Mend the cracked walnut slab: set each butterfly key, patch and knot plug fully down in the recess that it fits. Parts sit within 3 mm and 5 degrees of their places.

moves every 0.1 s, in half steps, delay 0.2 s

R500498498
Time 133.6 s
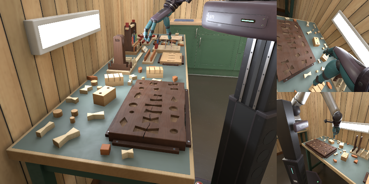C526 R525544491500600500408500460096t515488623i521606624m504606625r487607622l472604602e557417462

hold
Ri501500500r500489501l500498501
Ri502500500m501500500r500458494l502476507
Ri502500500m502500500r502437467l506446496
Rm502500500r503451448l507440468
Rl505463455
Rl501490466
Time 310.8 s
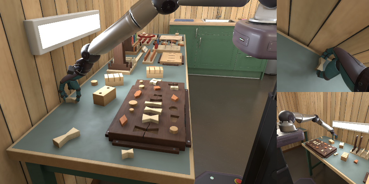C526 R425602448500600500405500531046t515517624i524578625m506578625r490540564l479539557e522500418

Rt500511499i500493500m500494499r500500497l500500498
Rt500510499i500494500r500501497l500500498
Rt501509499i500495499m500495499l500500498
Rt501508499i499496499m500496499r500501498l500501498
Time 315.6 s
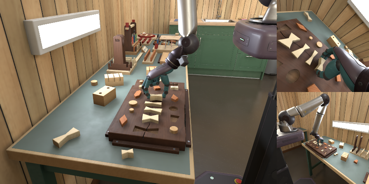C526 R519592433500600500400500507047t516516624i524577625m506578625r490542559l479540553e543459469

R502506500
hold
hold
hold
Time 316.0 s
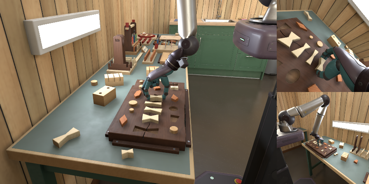C526 R519593434500600500400500507047t515516624i524577625m506577625r490542559l479540553e543461470

R502500500
R502502500
R502504500
Rt501506500i500498500
Rt500502500i500499500m500499500
Rt500499500i500501500m500501500
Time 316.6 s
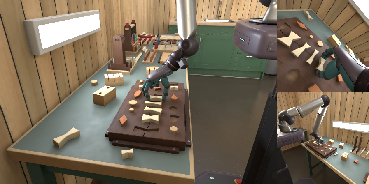C526 R519594434500600500400500507047t515516624i524577625m506577625r490542559l479540553e542462470

Rt500497500i500503500m500503500
R502500499t500495500i500505500m500505500
Rt500495500i500506500m500506500r500500502l500499502
Ri500504500m500504500r500500503l500499504
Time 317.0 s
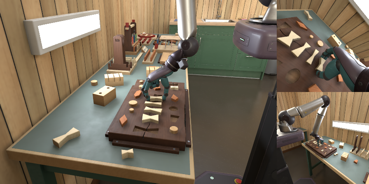C526 R519594434500600500400500507050t515514624i524579626m506579626r490542559l479540553e542462470

Rt500499500r500500504
Rt500499500i500501500m500502500r500500502l501500504
R502498500i500501500m500502500r500500502l501499502
R502494500m500502500r500500502l500500502
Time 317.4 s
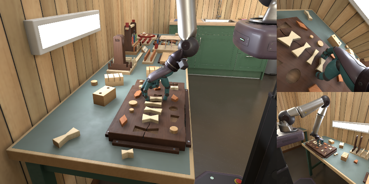C526 R519594433500600500400500507060t515509624i524584626m506584625r490542562l478539556e542462470

R497482505l500500501
R489468512500502500500t500505500i500495500m500495500r500498502
R465460530500506500500
R442460547500508500500t500505500i500495500m500495500
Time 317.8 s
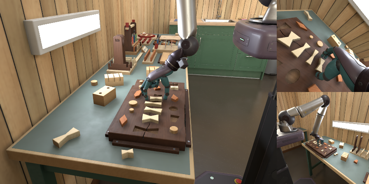C526 R518593434500600500400500507061t515509624i524585626m506586625r490542564l479539559e543461470

R419466566500512500500t500502500i500499500m500499500
R406474577500512500500t500507499i499497499m500496499r500500499l500500499
R400482584500514500500t500502500i500498500m500498500r500501500l501500500
R398486585500512502500t500507499i500495499m500495499r500501499l500500499
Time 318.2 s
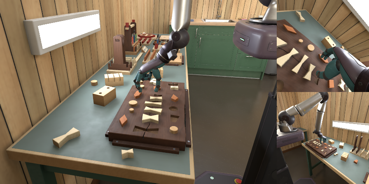C526 R509587442501600500401500511051t515514624i524580626m506580625r490540566l479539559e546453468

R398490585500512502500t499498500i500501500m500500501r500500501l500500501
R398492585500512502500m500501500
R398494585500512500500
R396496585500512500500
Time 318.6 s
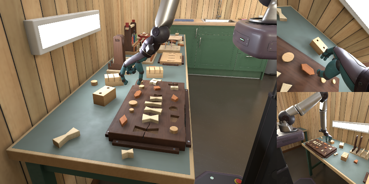C526 R492585455500600500402500518044t515518624i524577625m506577625r490540565l478539559e547451468

R396496585502512500500
R396498585501512502500t500499500
R396500583501512502500
R398502583500512502500
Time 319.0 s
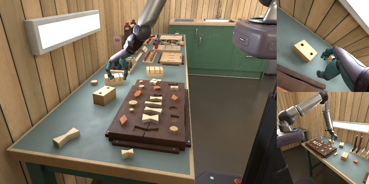C526 R474585470501600500403501525048t515516624i523579625m506578625r490540566l478539560e544454466

R398504583500512500500
R398506583500512500500
R403510580501510502500
R411516574501510502500
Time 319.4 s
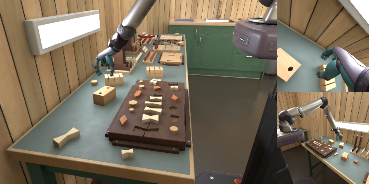C526 R457586484501600499405501532048t515515624i523579625m506578625r490540566l478539560e537463462

R432524555
R456530536
R477528517
R492522508
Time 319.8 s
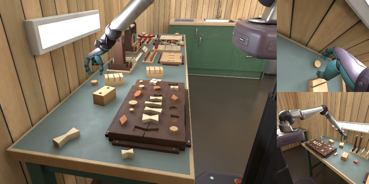C526 R443589495501600499407501536048t515515624i523579625m506578625r490540566l478539560e530478458

hold
hold
hold
hold
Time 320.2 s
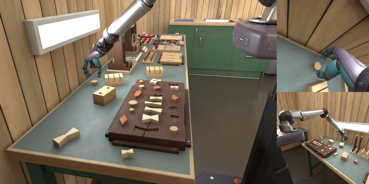C526 R441593496500600500407500536048t515515624i523579625m506578625r490540566l478539560e529485458

R502512500500502500500
R502528500t500501500
R502540499t501505500i500498500m500498500r500500499l500500499
R502542499t500505500i500496500m500496500r499500500l501500500
R502534499i500495500m500495500r499500500
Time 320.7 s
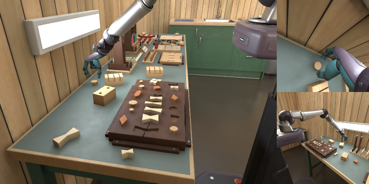C526 R441594496500600500407500537048t515515624i523579625m506578625r490540566l478539560e529487458

R504526501t500502500i500499500m500499500
R504514501t501507499i500498500m500498499r500500498l500500499
Rt500501500i500499500m500499500r501500500l500500499
Rt500505500i500497500m500496500r501500499l500500499
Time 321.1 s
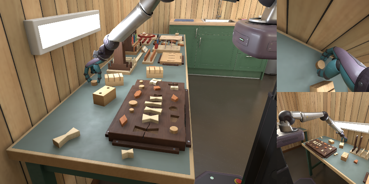C526 R441601496500600500407500537039t515520624i523574625m506574625r489540566l479539560e529493458

Rt500500501i500499500m500500501r500500501l500500501
Rt500505500i500497500m500498500r500500499l500500499
Rt500501500i500496500m500496500r500500501l500500501
hold
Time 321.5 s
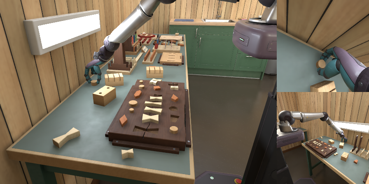C526 R441602496500600500407500537033t515524624i523572625m506572625r490540565l479539559e529494458

Rt500504499i500499500m500499500l501500500
Rt501510498i500499500m500499499r500501498l501501498
Rt501514496i500497499m500497498r500500497
Rt501512497m500495498r500500497l501500497
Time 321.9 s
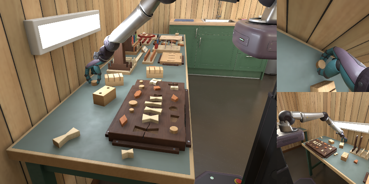C526 R441602496500600500407500537030t515524624i524570625m506570625r490540566l479539559e529494458

Ri499494498m500493498r500500497l500500498
Ri499493499r500500497l500500498
Rr500500497l500500498
Rr500500497l500501498
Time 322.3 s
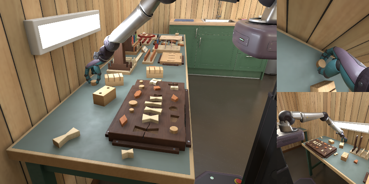C526 R441602496500600500407500537028t516528623i524571625m507571625r490540562l479540556e529494458

hold
R502488499r500501497l500501498
R502470499
R511444490502502500500
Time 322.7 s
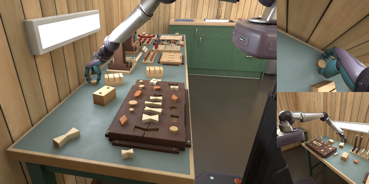C526 R441602496500600500407500537028t516527624i524570625m507571625r491540559l479541554e529494458

R526418480500504500500r499501499l500501498
R547408461500508500500
R571414440500512500500
R590434422500516500500r500502499
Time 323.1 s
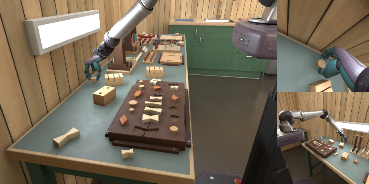C526 R442595495500600500408500538028t516527624i524570625m507571625r490541557l478541552e529485457

R601454412500518500500
R608470410500518500500
R610482409500518500500
R611488407499518498500e517434432
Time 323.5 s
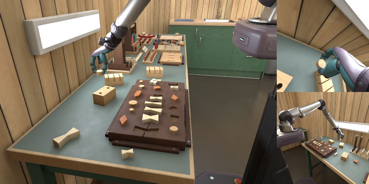C526 R454583484499600500411499545028t516527624i524570625m507571625r490543556l478542551e532463449

R611494407499518498500
R611496407500518498500
R613500407500518498500
R611502407500518500500
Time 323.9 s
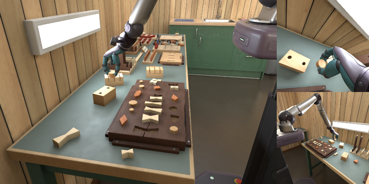C526 R472580469499600500416499554028t516527624i524570625m507571625r490543556l478542550e535451439

R611504407500516500500
R610504409500516500500
R610504409500516498500
R610506409499516498500
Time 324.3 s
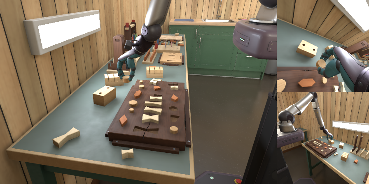C526 R490580454499600500422499562028t516527624i524570625m507571625r490543556l478542550e537445428

R611508407499516498500
R611510407498516500500
R610510409500516500500
R610512411500516500500
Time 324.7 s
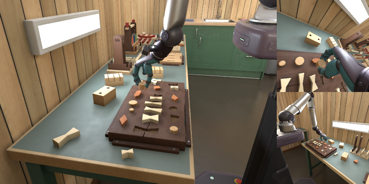C526 R507581438500600500428500569028t516527624i524570625m507571625r490543556l478542550e539443417

R605514413500516500500e500522434
R591520426500512500500
R570524444500510498500
R546524466
